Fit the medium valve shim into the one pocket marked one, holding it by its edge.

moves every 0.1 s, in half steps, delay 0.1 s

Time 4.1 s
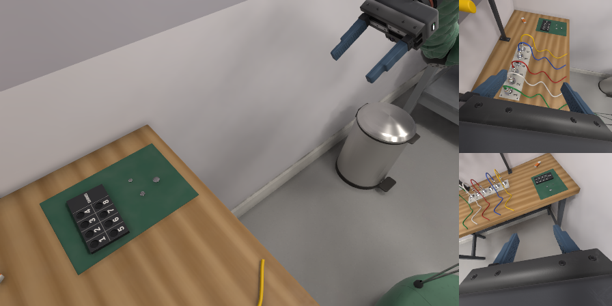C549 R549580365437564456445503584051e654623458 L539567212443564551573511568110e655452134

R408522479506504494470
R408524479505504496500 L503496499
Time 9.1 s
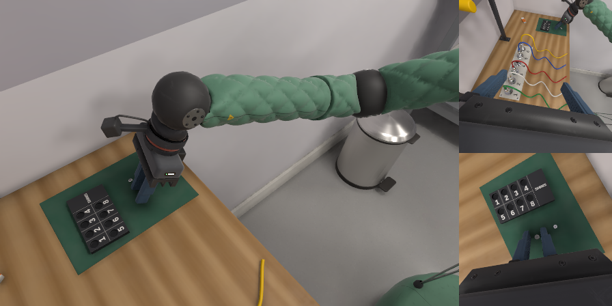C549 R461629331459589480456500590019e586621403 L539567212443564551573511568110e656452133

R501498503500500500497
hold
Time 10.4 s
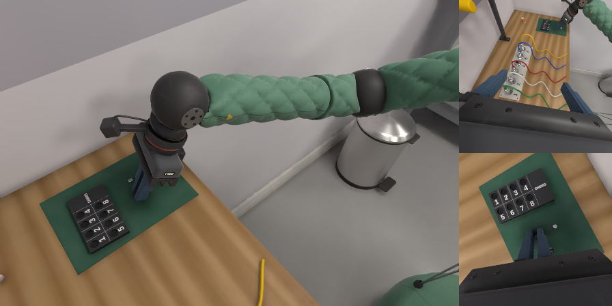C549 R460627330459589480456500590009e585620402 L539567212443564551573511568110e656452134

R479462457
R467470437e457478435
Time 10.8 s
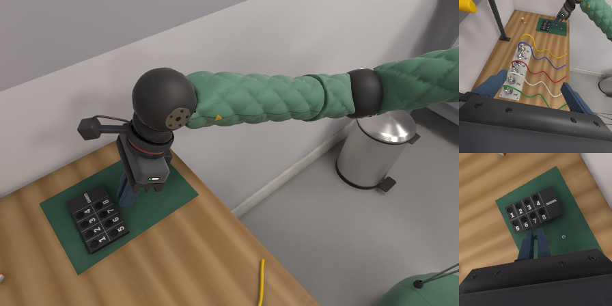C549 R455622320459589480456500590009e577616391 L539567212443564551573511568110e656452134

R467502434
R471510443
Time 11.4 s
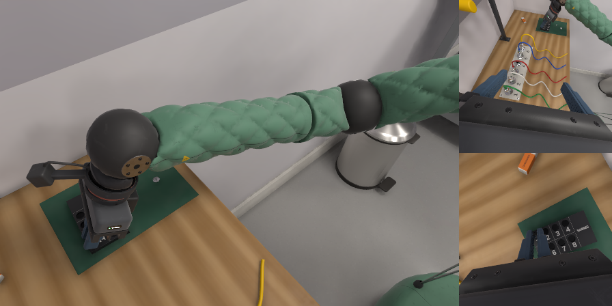C549 R446626304459589480456500590009e572612380 L539567212443564551573511568110e656451134

R502502501499502502500
hold
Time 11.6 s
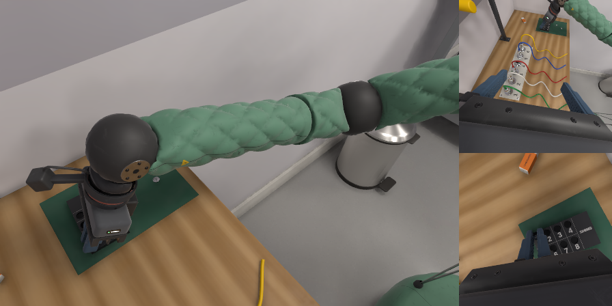C549 R446626304459589480456500590009e572613380 L539567212443564551573511568110e656452134

hold
L503496502
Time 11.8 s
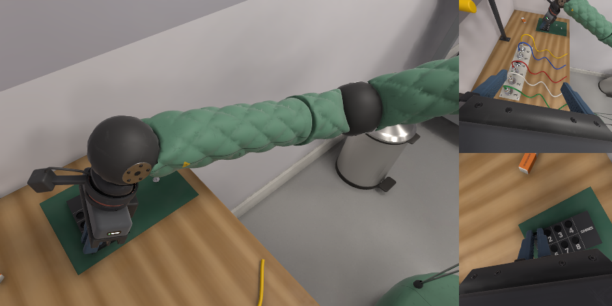C549 R446627304459589480456500590009e572613380 L539567212443564551573511568110e656452134

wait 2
R501494503
R502494504
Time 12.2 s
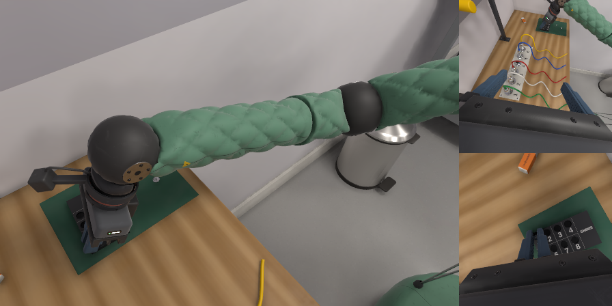C549 R446626304459589480456500590009e572613380 L539567212443564551573511568110e656451134

hold
R502498501
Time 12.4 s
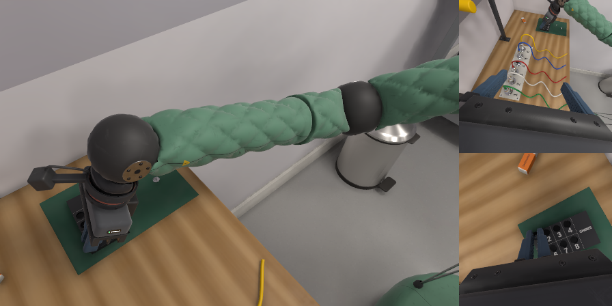C549 R446626305459589480456500590009e572613380 L539567212443564551573511568110e656451134

R502498501
hold
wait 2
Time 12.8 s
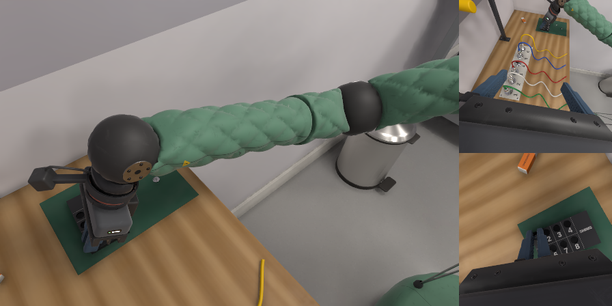C549 R446626304459589480456500590009e572613380 L539567212443564551573511568110e656451134

hold
hold
R502496501
hold
hold
R502496501500500500521
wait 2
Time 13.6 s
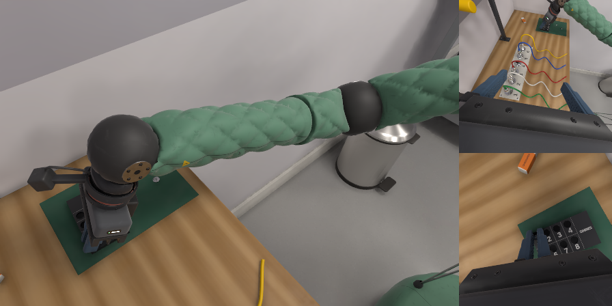C549 R446626304459589480456500590016e572613380 L539567212443564551573511568110e656451134

hold
R503492502
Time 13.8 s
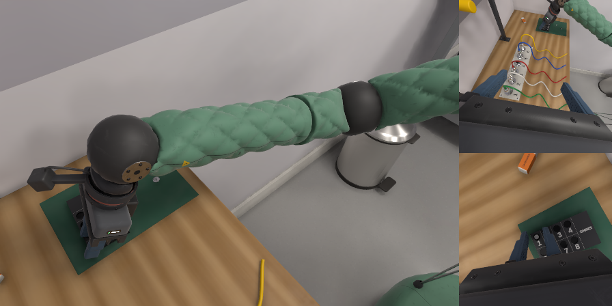C549 R446626304459589480456500590030e572613380 L539567212443564551573511568110e656451134

R505470503498500503500
R510444506495500509500e499496502
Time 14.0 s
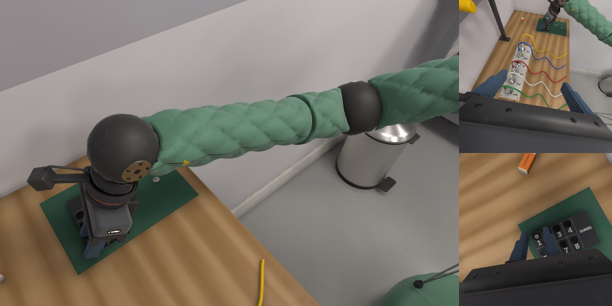C549 R446624305458588480456500590030e572612381 L539567212443564551573511568110e656451134

R523420511493498512500e506502517
R540408519494498515500e511504532
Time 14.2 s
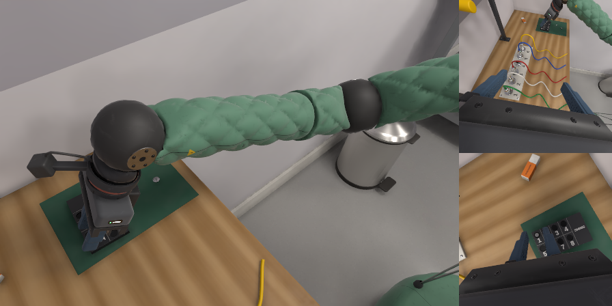C549 R448616305454586477456500590030e573613383 L539567212443564551573511568110e656452134

R551406528493500517500e517510542
R556414531491500516500e520512542
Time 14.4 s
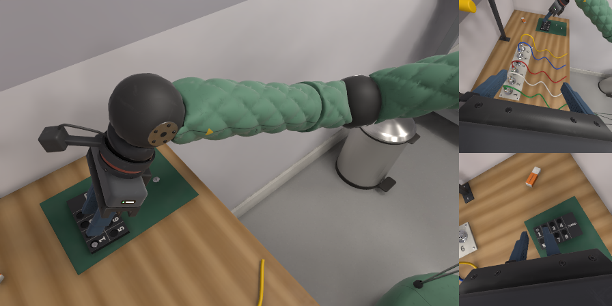C549 R455604309447581475456500590030e575614389 L540567212443564551573511568110e656451134

R546442525494500510500
R529462514496500507500
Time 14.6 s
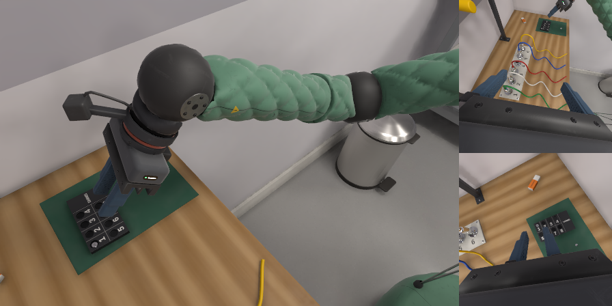C549 R459599311445579473456500590030e577615393 L540567212443564551573511568110e656452134

R513484505
hold
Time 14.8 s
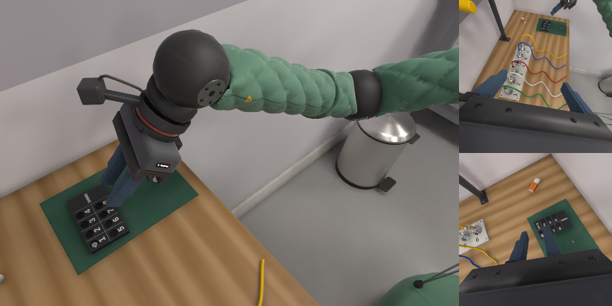C549 R460597311444578473456500590030e578616394 L539567212443564551573511568110e656452134

hold
hold
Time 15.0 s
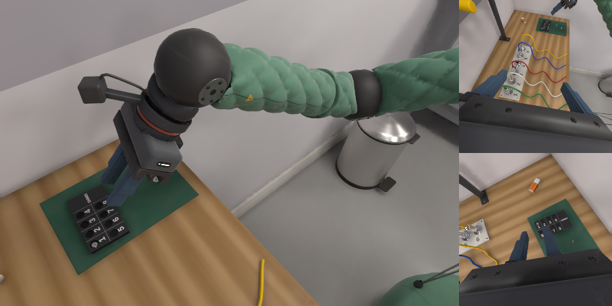C549 R460597311444578473456500590030e578616394 L539567212443564551573511568110e656452134

hold
R503496502
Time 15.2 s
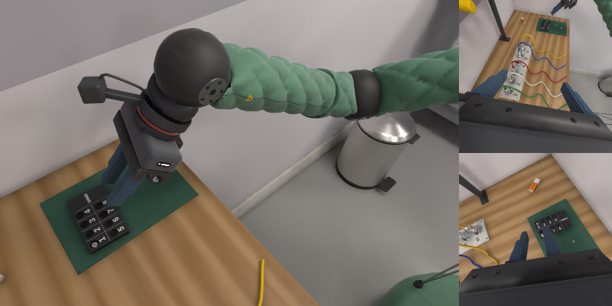C549 R460597312444578473456500590030e578616395 L539567212443564551573511567110e656452134

hold
hold
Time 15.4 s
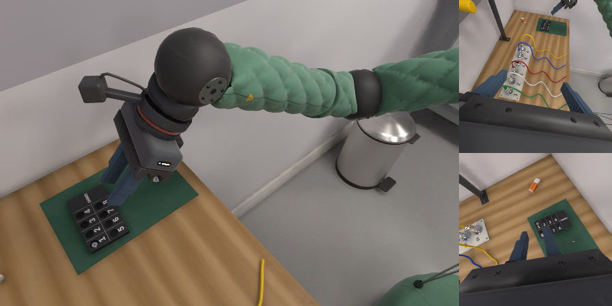C549 R460597312444578473456500590030e578616395 L539567212443564551573511568110e656452134

hold
hold
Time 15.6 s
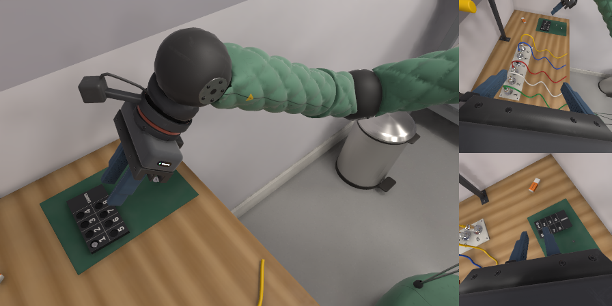C549 R460597311444578473456500590030e578616395 L539567212443564551573511568110e656452134

hold
hold
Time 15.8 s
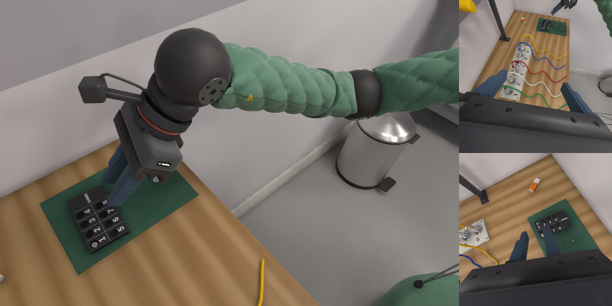C549 R460597311444578473456500590030e578616395 L539567212443564551573511568110e656452134

hold
hold
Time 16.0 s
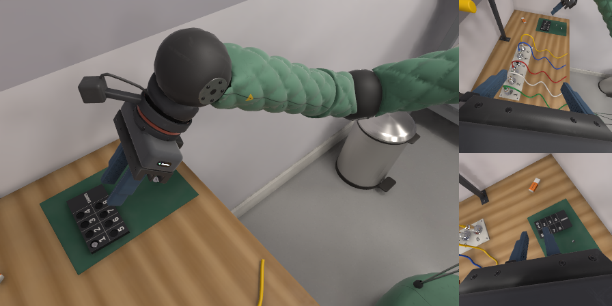C549 R460597311444578473456500590030e578616395 L539567212443564551573511568110e656452134

done
